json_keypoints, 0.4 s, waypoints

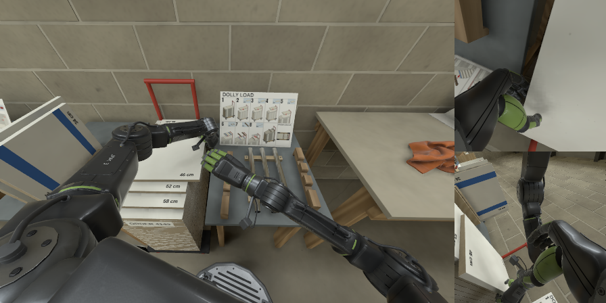R 387 192 220, 49 72 -50, -23 65 72, 56, tips 15 11 124, 21 82 125, 4 82 125, -13 83 122, -27 85 109. L 647 382 67, 42 78 -45, -19 57 80, 41, tips 14 -19 124, 21 -75 126, 4 -75 125, -12 -76 121, -27 -77 109. Base. Head 21 46. Camera 98 31 632, 65 25 -72, 35 -94 0
{"right": {"points": [328.4, 106.1, 279.4, 395.3, 167.5, 192.3, 377.9, 217.2, 246.9], "thumb": [15.1, 11.3, 124.2], "index": [20.7, 82.0, 125.1], "middle": [3.8, 82.1, 125.2], "ring": [-12.8, 82.9, 121.7], "little": [-27.3, 85.0, 109.1]}, "left": {"points": [596.0, 287.6, 121.1, 641.0, 398.9, 90.9, 652.8, 364.2, 42.3], "thumb": [14.3, -19.4, 124.2], "index": [21.1, -75.1, 125.7], "middle": [3.9, -75.3, 125.4], "ring": [-12.4, -75.9, 121.4], "little": [-27.3, -76.7, 108.9]}, "base": [0.0, 0.0, 0.000], "head": [0.361, 0.799]}

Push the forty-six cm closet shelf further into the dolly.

{"right": {"points": [328.8, 105.8, 279.4, 395.7, 167.2, 192.3, 378.4, 216.8, 246.8], "thumb": [15.5, 10.9, 124.3], "index": [20.7, 82.6, 125.1], "middle": [3.9, 82.3, 124.8], "ring": [-12.8, 82.2, 121.5], "little": [-27.1, 84.2, 108.9]}, "left": {"points": [585.6, 279.3, 152.3, 626.4, 383.0, 98.6, 642.2, 339.1, 60.0], "thumb": [14.0, -18.7, 124.0], "index": [21.0, -74.9, 125.8], "middle": [3.7, -75.3, 125.6], "ring": [-12.2, -74.7, 121.3], "little": [-27.3, -76.8, 108.9]}, "base": [0.0, 0.1, 0.000]}
